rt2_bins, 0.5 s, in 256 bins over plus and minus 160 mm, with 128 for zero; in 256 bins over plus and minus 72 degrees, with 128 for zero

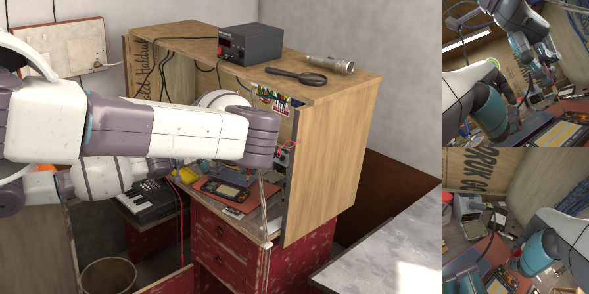R 796 1 861, 8 -3 -100, 63 -78 7, 0, tips 22 44 153, 25 70 155, 9 56 79. L 794 101 830, 72 -25 -65, -66 5 -75, 0, tips 24 -45 133, 27 -72 135, 9 -54 93. Base. Camera -74 -853 1592, 58 66 -47, 76 -65 3

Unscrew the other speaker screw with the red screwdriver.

0 128 128 128 128 128 127 255 128 128 128 128 128 128 128 128 128 128 128 128 128 128 128 255 128 128 128 128 128 128 128 128 128 128 128 128
